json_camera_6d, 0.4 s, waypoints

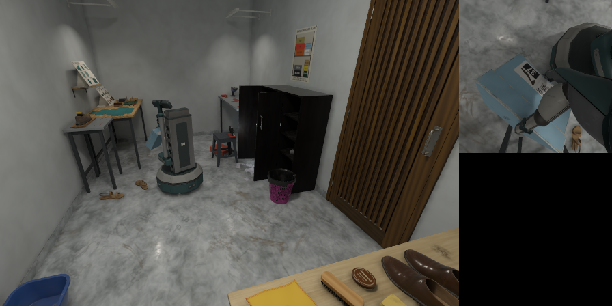R -944 -289 2803, -65 48 59, 65 75 12, 96, tips 15 -9 123, 22 112 119, 5 111 121. Base. Camera 1460, 0 -91 -41
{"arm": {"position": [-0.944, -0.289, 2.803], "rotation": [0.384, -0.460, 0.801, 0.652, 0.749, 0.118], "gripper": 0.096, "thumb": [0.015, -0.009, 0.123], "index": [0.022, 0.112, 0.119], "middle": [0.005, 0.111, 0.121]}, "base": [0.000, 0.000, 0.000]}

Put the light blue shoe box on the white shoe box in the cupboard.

{"arm": {"position": [-0.947, -0.379, 2.761], "rotation": [0.385, -0.460, 0.800, 0.643, 0.756, 0.125], "gripper": 0.091, "thumb": [0.014, 0.015, 0.124], "index": [0.021, 0.080, 0.126], "middle": [0.004, 0.095, 0.124]}, "base": [0.000, 0.000, 0.000]}
